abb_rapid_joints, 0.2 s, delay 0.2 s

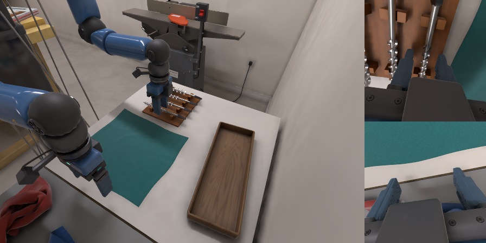R joints -6 10 90 0 -100 -83, 495 -170 879, 0 0 -100, 100 -1 0, 88. L joints -4 3 94 0 -98 5, 456 187 855, 0 0 -100, 1 -100 0, 38. Torso joints 769. Base. Camera 797 -277 1323, -34 65 -69, 87 50 4
T_ROB_R: MoveAbsJ [-6.3,9.9,90.4,0.0,-100.4,-83.4], vmax, fine, tool0;
T_ROB_R: g_MoveTo 88.0;
T_ROB_L: MoveAbsJ [-4.4,3.3,94.3,0.0,-97.7,4.9], vmax, fine, tool0;
T_ROB_L: g_MoveTo 37.9;
Set_torso [769.3];
Set_base [0.0,0.0,0.0];

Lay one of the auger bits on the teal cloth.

T_ROB_L: MoveAbsJ [-4.4,3.0,94.6,-0.1,-97.5,5.3], vmax, fine, tool0;
T_ROB_L: g_MoveTo 0.0;
Set_base [-0.1,0.0,0.0];
